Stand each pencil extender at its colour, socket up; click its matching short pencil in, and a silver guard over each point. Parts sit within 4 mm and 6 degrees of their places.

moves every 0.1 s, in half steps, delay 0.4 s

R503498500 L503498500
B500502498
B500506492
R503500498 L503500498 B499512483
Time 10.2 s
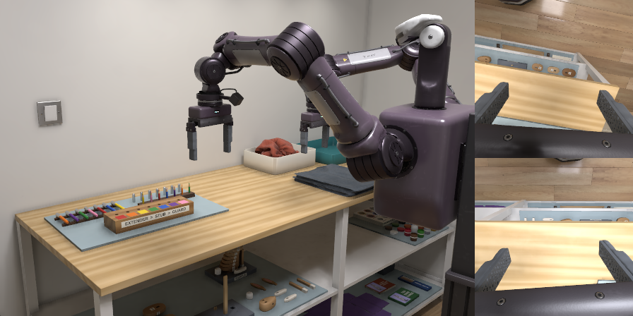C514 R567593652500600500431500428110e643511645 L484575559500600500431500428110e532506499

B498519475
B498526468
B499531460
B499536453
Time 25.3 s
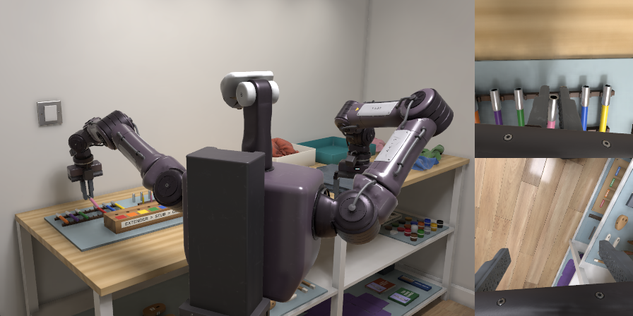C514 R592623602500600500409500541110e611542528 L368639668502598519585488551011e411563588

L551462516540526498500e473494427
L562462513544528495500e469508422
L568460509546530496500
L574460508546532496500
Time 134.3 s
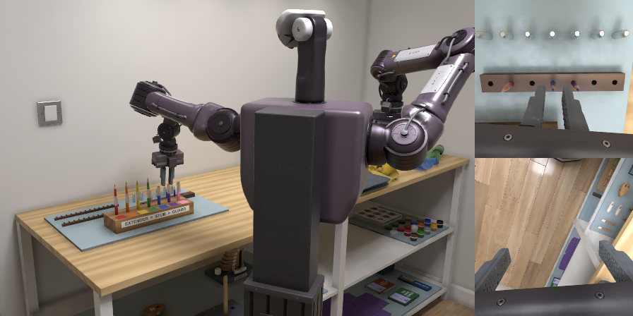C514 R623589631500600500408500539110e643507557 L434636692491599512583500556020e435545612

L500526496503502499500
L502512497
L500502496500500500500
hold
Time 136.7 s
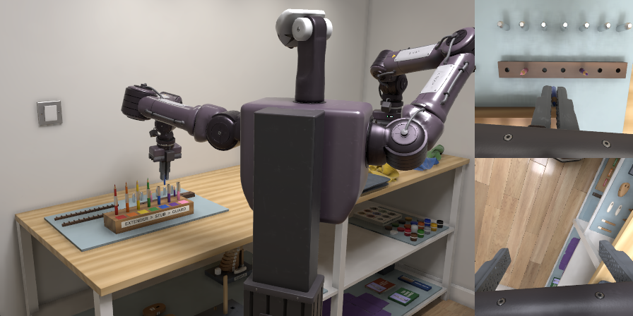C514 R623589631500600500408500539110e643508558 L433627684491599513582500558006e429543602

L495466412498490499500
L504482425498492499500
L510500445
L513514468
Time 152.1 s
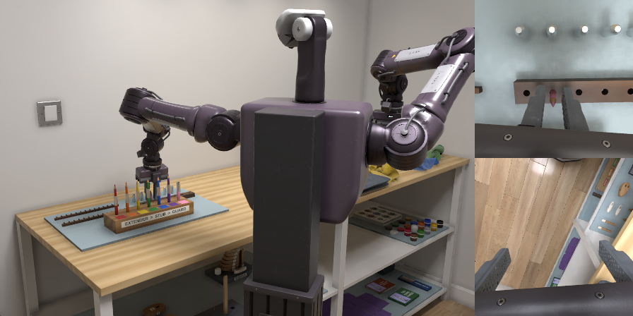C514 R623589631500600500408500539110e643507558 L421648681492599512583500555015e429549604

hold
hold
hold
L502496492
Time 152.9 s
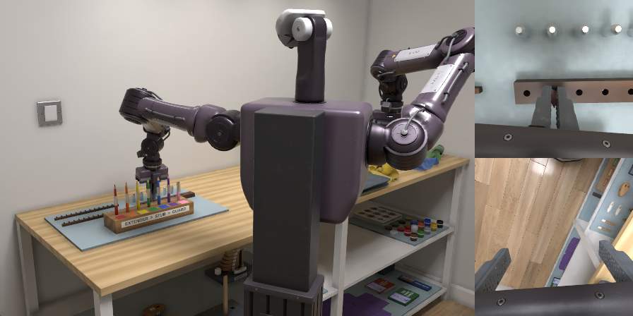C514 R623589631500600500408500539110e643507558 L421648681492599513583500555006e429548604

L512424491
L524406484
L544404478
L563416466
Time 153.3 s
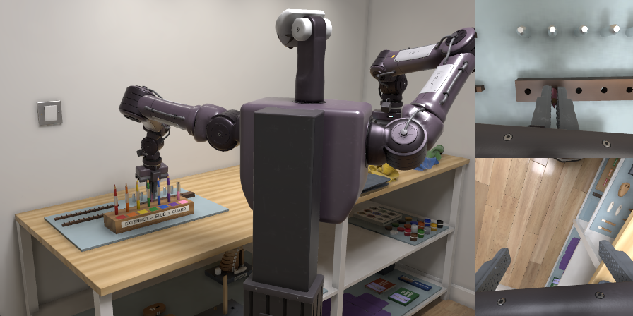C514 R623589631500600500408500539110e643507557 L421643681492599513583500555006e429545603

L576428460
L580440457
L573460458
L559480461
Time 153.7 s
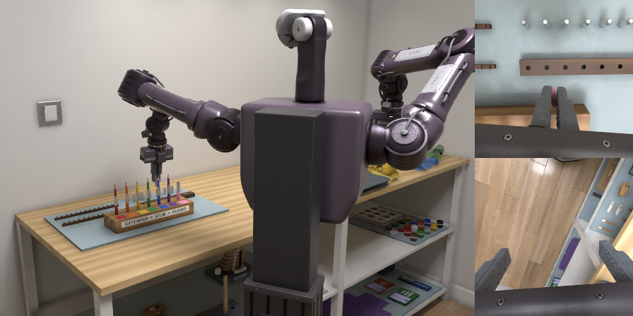C514 R623589631500600500408500539110e643507558 L431624676492599513583500555006e430532596

L539502470
L521516478
L510514487
hold
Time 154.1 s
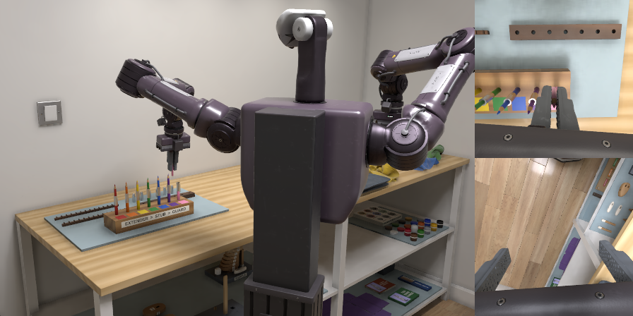C514 R623589631500600500408500539110e643507558 L446615668491599513583500555006e431527590

hold
hold
hold
hold
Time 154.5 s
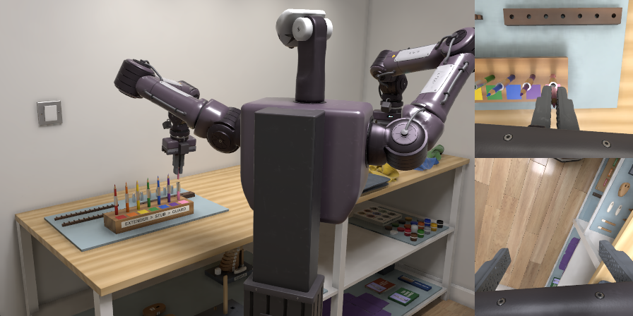C514 R623589631500600500408500539110e643507558 L449617665492599512583500555006e430528589

L499498497
hold
L499498497
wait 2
L499508497
L499516497498500499500
L500518496
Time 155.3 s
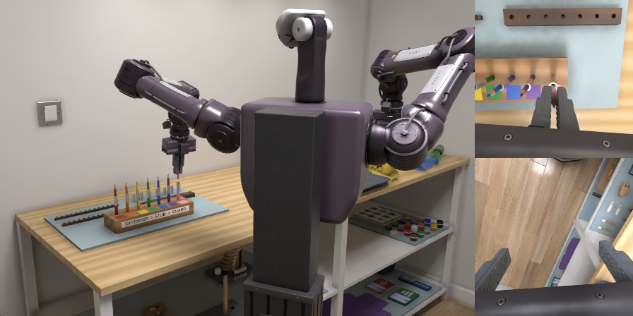C514 R623589631500600500408500539110e643507558 L448617665492599512583500555006e430528589

L502514497
L502506497
L502500497
hold
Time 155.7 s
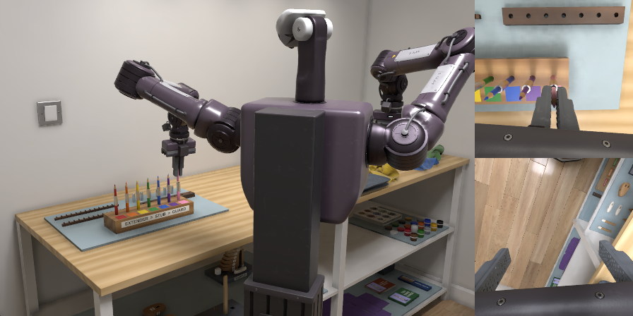C514 R623589631500600500408500539110e643507558 L448620665492599511583500555006e430529590

hold
L501508498
L501518498
L500522496
L500518496
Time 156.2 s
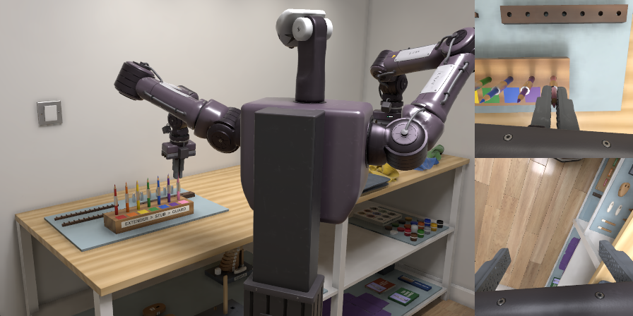C514 R623589631500600500408500539110e643507558 L448621665492599512583500555006e430529591

L500518496
L500522496
L500524496
hold
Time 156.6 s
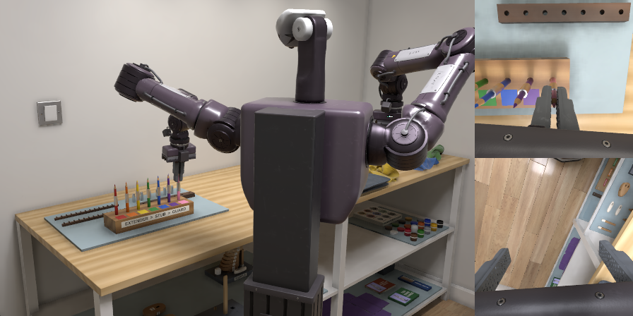C514 R623589631500600500408500539110e643507558 L448625666492599512583500555006e430530592

hold
hold
L500510496
L500500496498500499516
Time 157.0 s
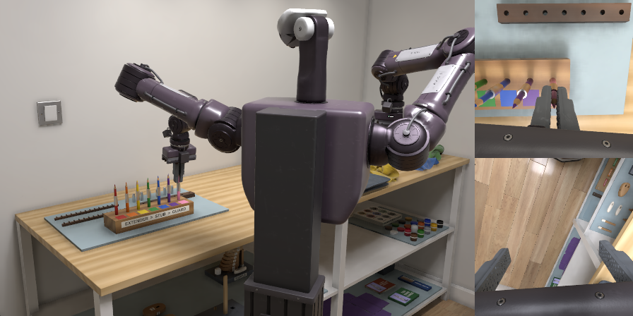C514 R623589630500600500408500539110e643507558 L449625666492599513583500555006e430531592

L499498497
L500498496
hold
hold
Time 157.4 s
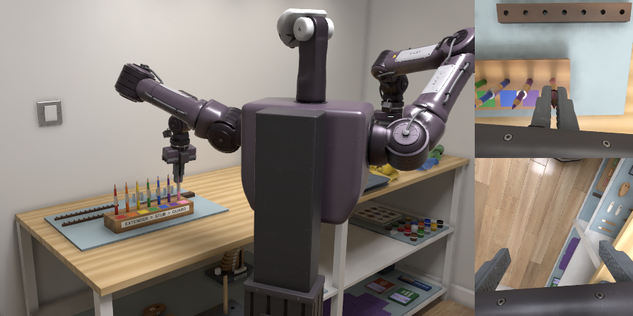C514 R623589631500600500408500539110e643508558 L449625666492599512583500555006e430531592

hold
L500496500
L491488511
L478482524
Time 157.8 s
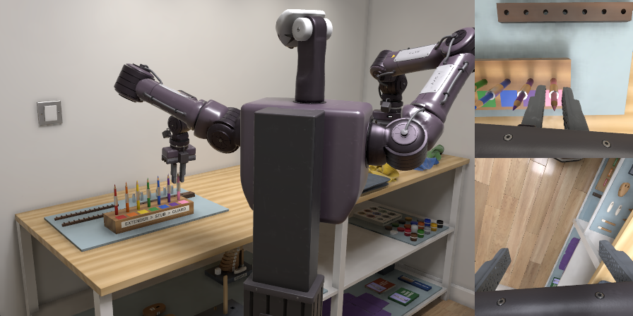C514 R623589631500600500408500539110e643507558 L448626665492599512583500555022e430531592

L453484539502500501500
L427494551503502502500
L410512551505504503500
L403530544507504504500
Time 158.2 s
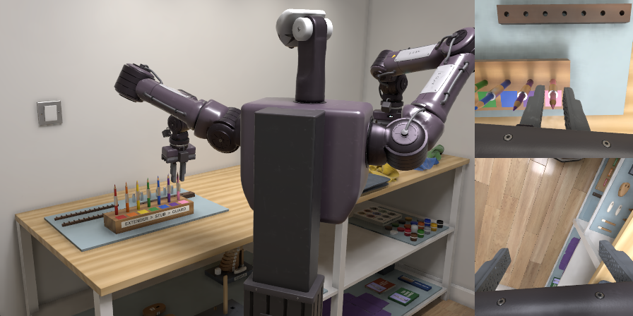C514 R623589631500600500408500539110e643507558 L447624668492599512583500555022e430531593

L399536539509504505500
L399538539509504505500
L407542537507502507500
L419548533506502506500
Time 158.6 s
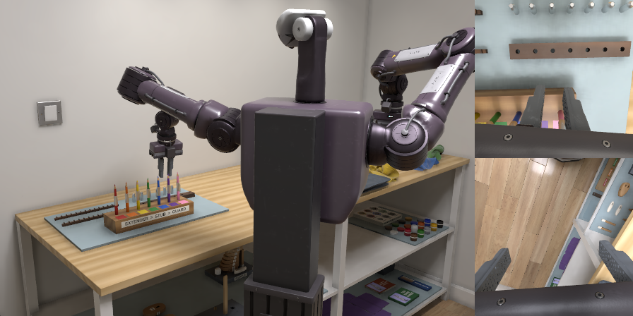C514 R623589631500600500408500539110e643507558 L430625679491599514584500554022e430535598

L444546519505502503500
L468540506
L490520501503500502500
L499504495
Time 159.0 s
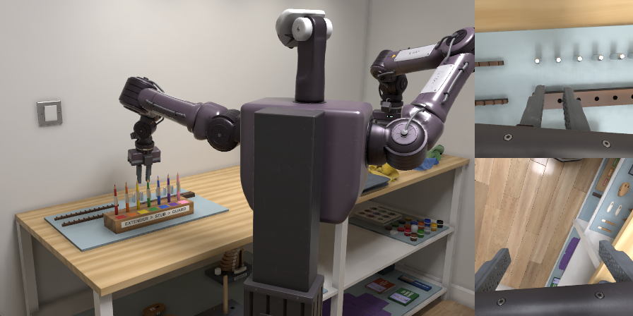C514 R623589631500600500408500539110e643507557 L409634688488597519586500552022e430545605

hold
hold
hold
hold
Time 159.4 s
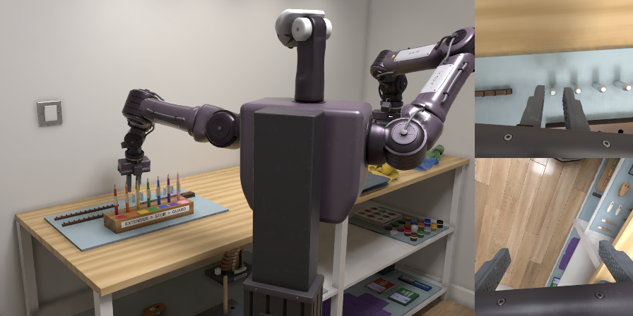C514 R623589631500600500408500539110e643507557 L402642690487597521586500551022e430550607

L504496493
L505496491
hold
hold
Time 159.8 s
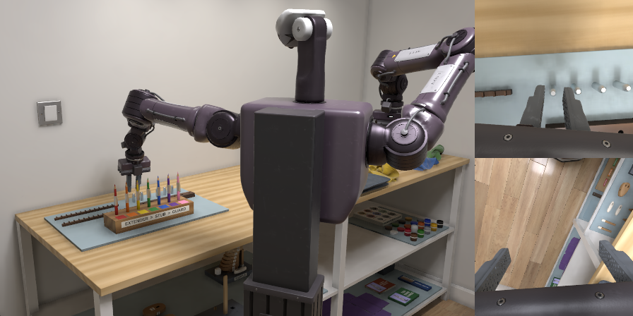C514 R623589631500600500408500539110e643507558 L402642690487597521586500551022e430550607

hold
L500516493
L500536493
L501544491
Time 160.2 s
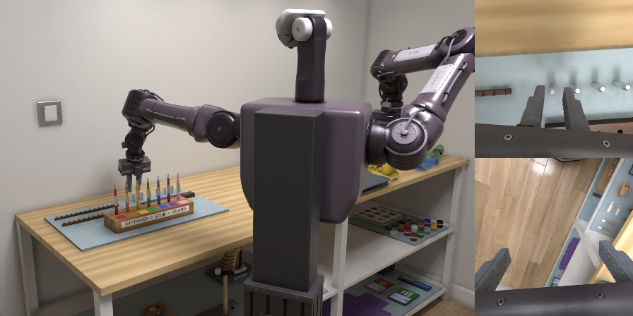C514 R623589631500600500408500539110e643507557 L403642690487597521586500551022e430550606

L501538494
L503520495
L503502495
hold
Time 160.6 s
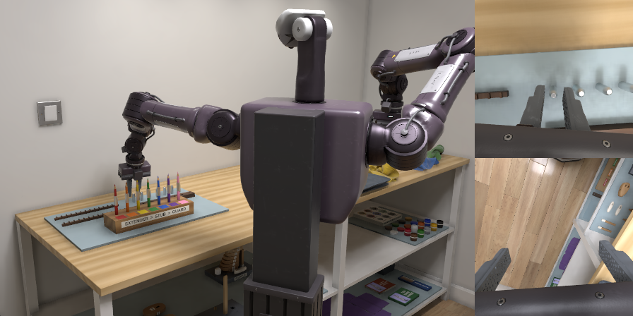C514 R623589631500600500408500539110e643507558 L403649690487597521586500551022e430553608

L501496494500500500478
hold
hold
hold
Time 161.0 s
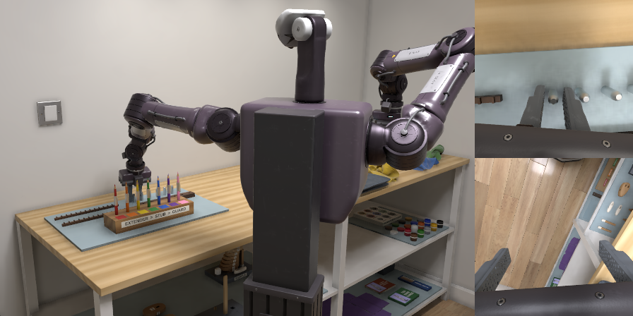C514 R623589631500600500408500539110e643507557 L403652690487597521586500551022e431553609

hold
hold
hold
hold
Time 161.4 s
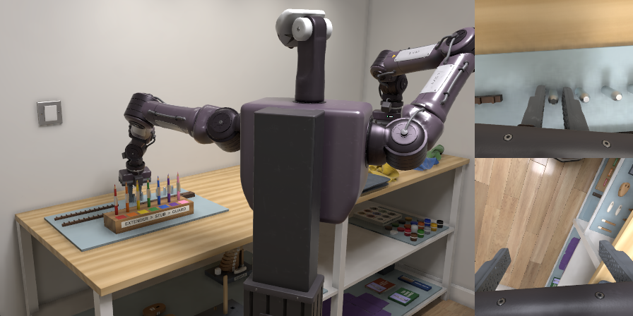C514 R623589631500600500408500539110e643507557 L403652690487597521586500551010e431553609

L501478494
L501460494
L502444492e497476489
L501434487e500458488
L500428484500498500500e500454484
L501428468500494500500e500444474
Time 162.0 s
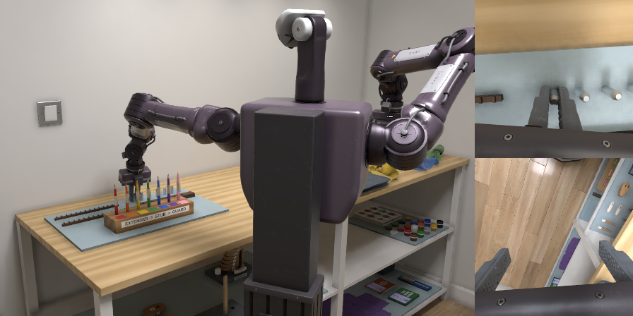C514 R623589631500600500408500539110e643507557 L403649690487597521586500551010e430553608

L498432450499490502500e499436460
L497434432500486500500
L495444412500482500500
L493452397500480500500
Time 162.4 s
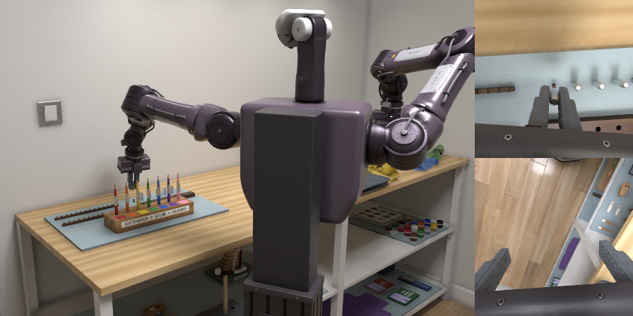C514 R623589631500600500408500539110e643507557 L403635689487597521585500552010e430542603

L491458392498478499500
L491460392498476499500
L493460393498476499500
L494462395498478499500
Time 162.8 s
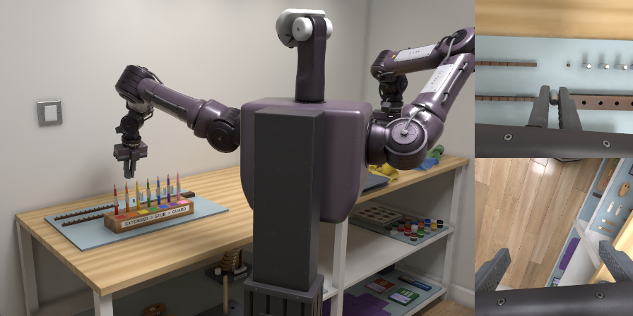C514 R623589631500600500408500539110e643507558 L401622673484597520578500562010e430527587

L496464399500478500500
L501474407500480500500e515496422
L509488421498486499500e500524427
L512502442498492499500e491536443
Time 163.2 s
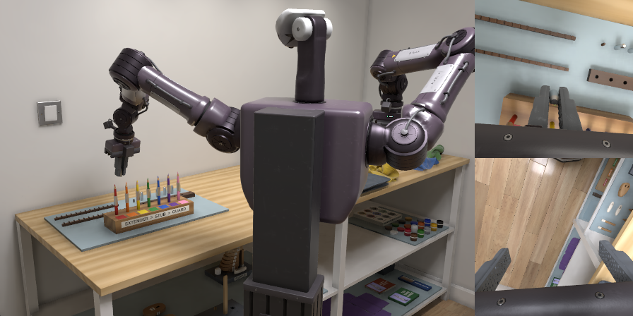C514 R623589631500600500408500539110e643507558 L399614649481597517566500575010e433518567

L512514465e489532465
L511518481e492518486
L507510493
hold
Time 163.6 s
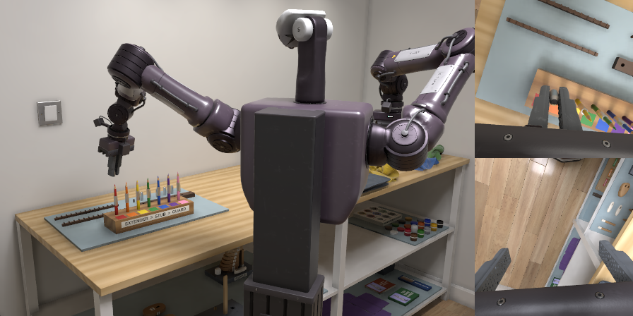C514 R623589630500600500408500539110e643508558 L400610630480597514556499583010e435521551

hold
hold
hold
L501498498
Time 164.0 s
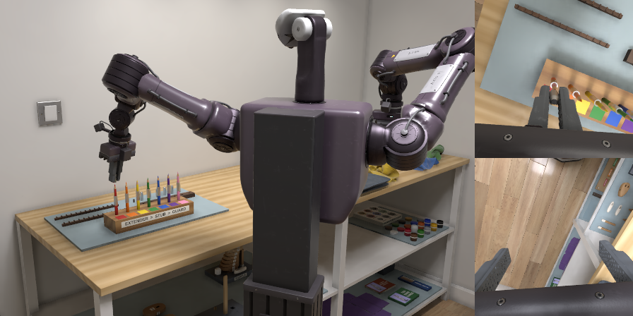C514 R623589631500600500408500539110e643507558 L402613627480597513555500583010e434523549

L500498500
L499498502
hold
hold
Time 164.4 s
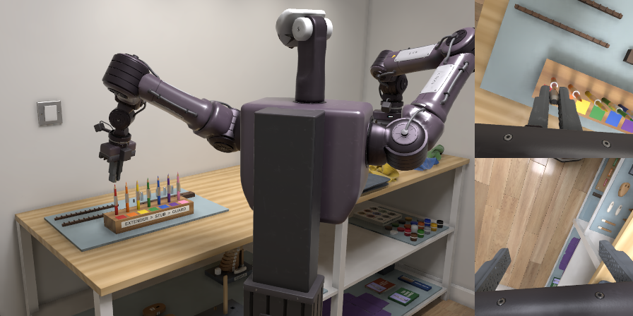C514 R623589631500600500408500539110e643507558 L402613627480597513555500583010e434523549

hold
L502504497
L502510497
L502518497
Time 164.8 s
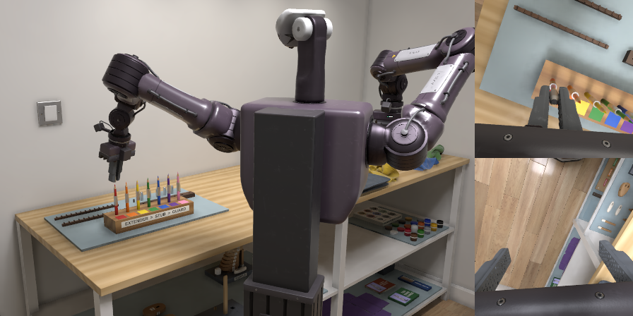C514 R623589631500600500408500539110e643507558 L402613628480597513555500583010e434523549

L501524498
L501526498
L501526498
L502522497
L502516497
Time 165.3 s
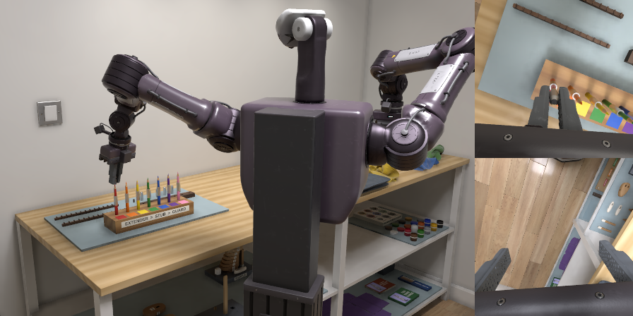C514 R623589631500600500408500539110e643507558 L402616627480597513555500583010e433524550

L502514497
L500520496
hold
hold
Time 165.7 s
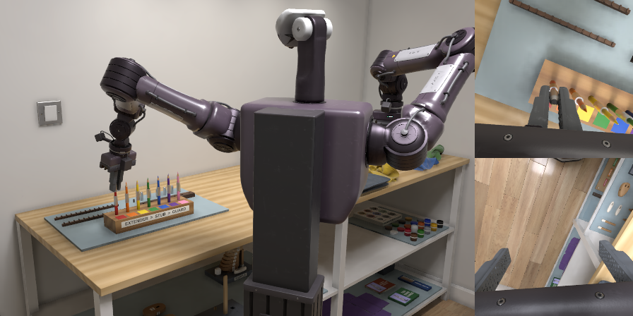C514 R623589631500600500408500539110e643507558 L402621628480597514555500583010e432525551

hold
L500508496
L500500496497500498512
hold
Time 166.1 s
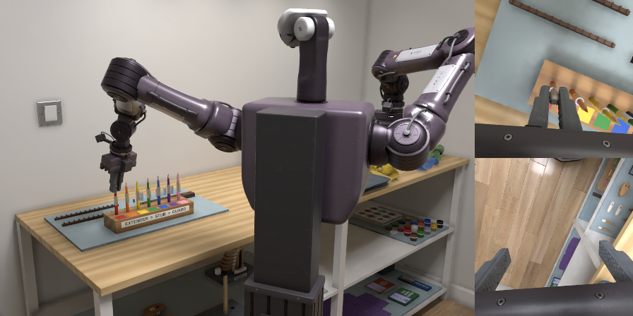C514 R623589630500600500408500539110e643507558 L402621627479597515555500583010e432526551

L501498498
hold
L501494498
L491488504
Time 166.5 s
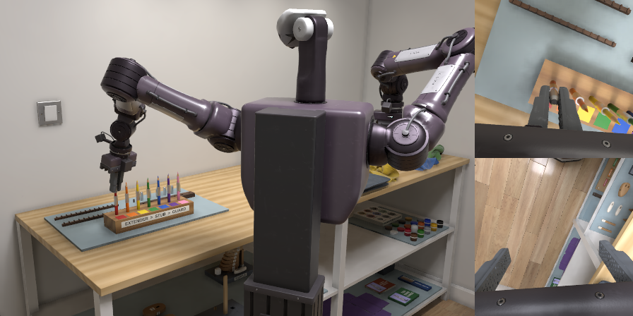C514 R623589631500600500408500539110e643508558 L402621627479597513555500583010e432525551

L479482515500502500500
L475484545502506501500
L479490574502510501500
L498506592502516501500
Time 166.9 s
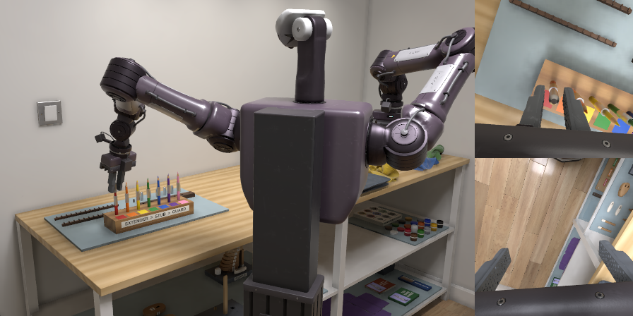C514 R623589631500600500408500539110e643507558 L401621628480597513555500583022e432525552

L515522598502520501500e478532578
L524528599503520502500e481540577
L527528598502520504500e486542580
L525528597502522504500
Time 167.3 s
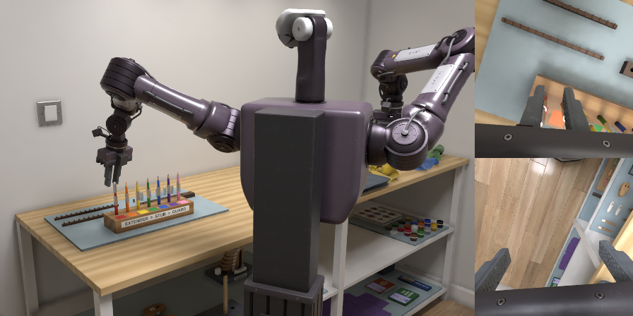C514 R623589631500600500408500539110e643507558 L396619640480597515560500580022e428527564

L524528599503522502500
L525528602503520502500
L524532599503520502500
L524538592503520502500
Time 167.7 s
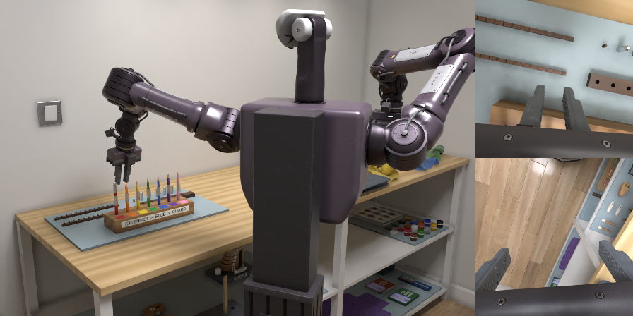C514 R623589631500600500408500539110e643507558 L402625663482596519572500570022e425536582

L520544578503518502500
L515542549
L508532521502504501500
L502512504
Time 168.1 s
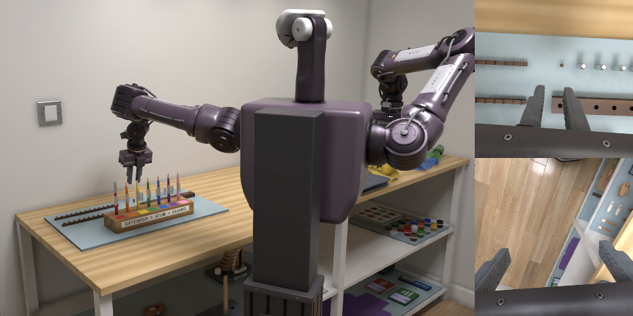C514 R623589631500600500408500539110e643507558 L407633686484596523582500557022e426552599

L502500497
hold
hold
L499510497
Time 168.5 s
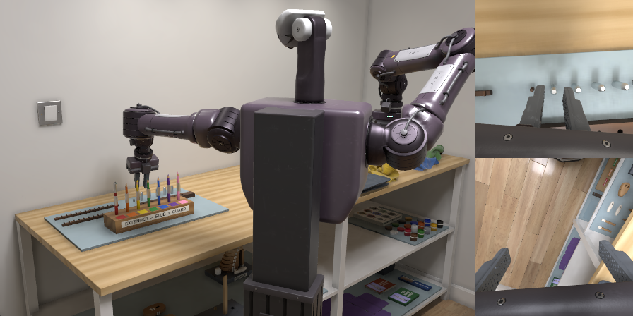C514 R623589631500600500408500539110e643507557 L409642696485596525586500551022e429562605

L499520497
L502530497
L502534497
L501530494
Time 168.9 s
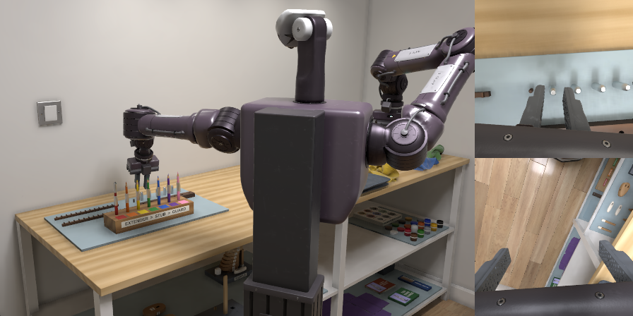C514 R623589631500600500408500539110e643507558 L409642696485596526586500551022e429563606

L500522496
L500512496
hold
hold
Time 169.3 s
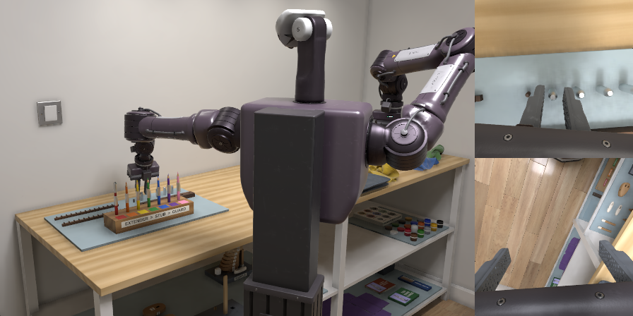C514 R623589631500600500408500539110e643507557 L409649696485596525586500551022e430565606

L502496497501502503478
hold
L500498496500500500500
L500498496
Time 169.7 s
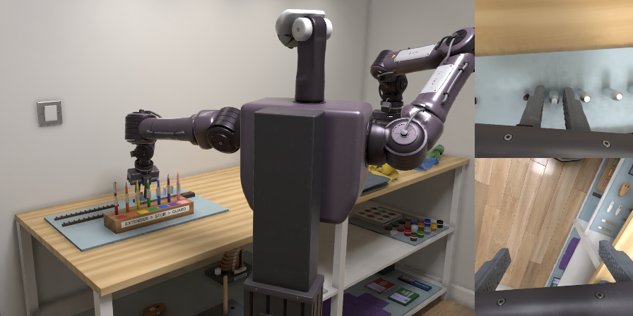C514 R623589631500600500408500539110e643507557 L409652696485596525586500551022e430566607

hold
hold
hold
hold
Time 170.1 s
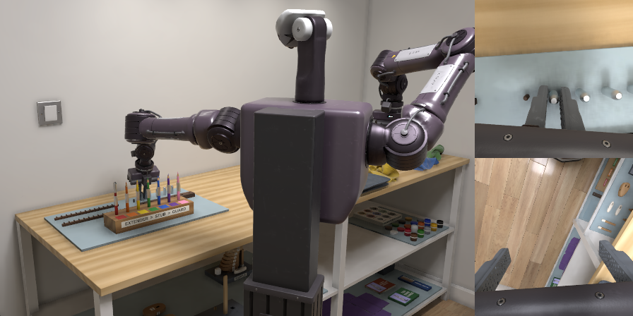C514 R623589631500600500408500539110e643507557 L409652696485595525586500551010e430566607

hold
hold
L503496495
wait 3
L502480497
L502460497
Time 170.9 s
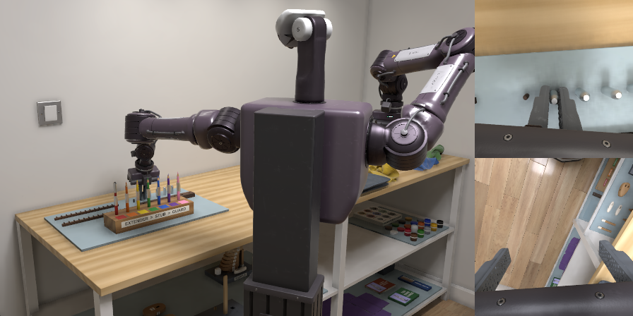C514 R623589631500600500408500539110e643507558 L409651696485595525586500551010e430565606

L501430491
L500406481500496500500
L499400460500492500500
L496410437500488500500e484424446
L496430415500486500500e486420431
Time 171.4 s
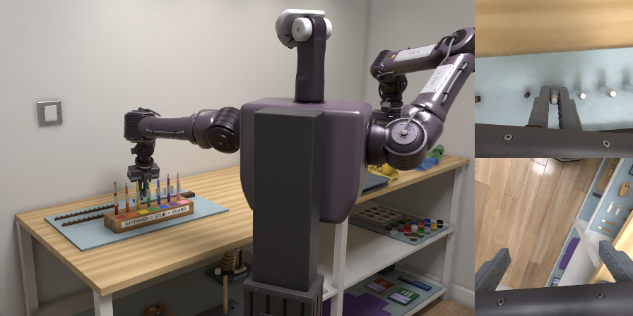C514 R623589631500600500408500539110e643507557 L409646696485595525586500551010e429562605

L495446401500482500500
L495456394498480499500
L495460394498480499500
L495460394500480500500
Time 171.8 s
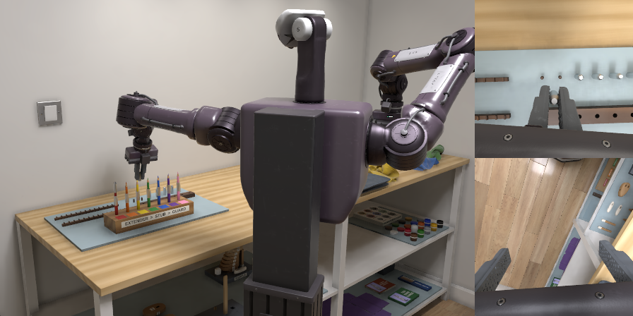C514 R623589631500600500408500539110e643507557 L408626686482595525582500557010e425545593

L496460395500480500500
L499464398498482499500
L500470404498484499500e516484423
L507484420500486500500
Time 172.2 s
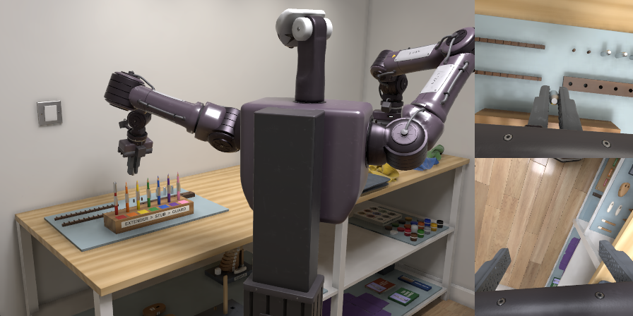C514 R623589631500600500408500539110e643507558 L407616663479595522573501568010e426531573

L514498436500490500500
L514512457
L512518477
L506512490
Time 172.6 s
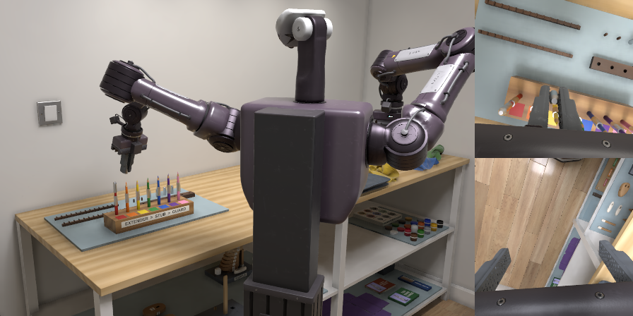C514 R623589631500600500408500539110e643507558 L407609641476595519563500578010e430527555

hold
L501498498
hold
hold
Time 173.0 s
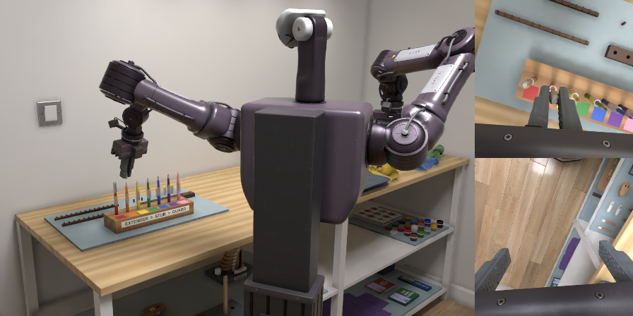C514 R623589631500600500408500539110e643507558 L409612634476595518561500580010e431527550

L501504498
L499510497
L499516497
L501522498
